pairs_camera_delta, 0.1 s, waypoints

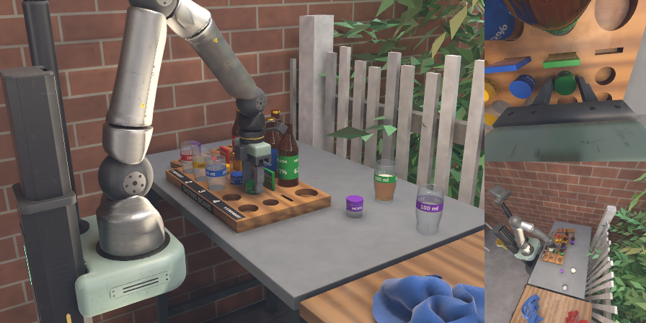R 28 62 1305, 3 95 31, 50 26 -83, 50. Base. Camera 522, -3 -95 -32

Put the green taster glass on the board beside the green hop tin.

position x=+0 y=+0 z=+0 rotation rx=+0.2 ry=+0.2 rz=-0.4
